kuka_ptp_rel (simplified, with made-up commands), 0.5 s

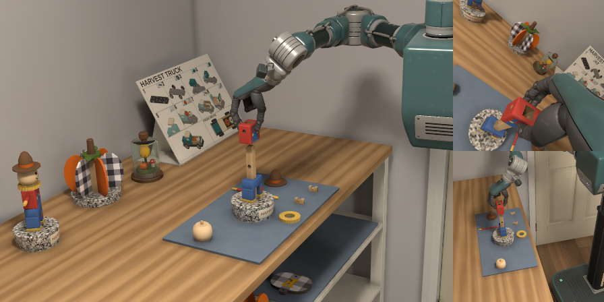R joints 93 42 -92 120 55 -86 87, 521 -68 257, 0 1 -100, 99 -12 0, 29, tips 15 25 124, 24 69 125, 7 69 125, -10 42 56, -22 41 51. Torso joints 795. Base. Camera -116 1485 816, 39 -85 -35, -92 -40 -5

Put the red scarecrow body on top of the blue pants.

PTP_REL {A1 -3.89, A2 0.02, A3 -2.07, A4 0.29, A5 -5.47, A6 1.35, A7 2.38}
GRIP(13.8)
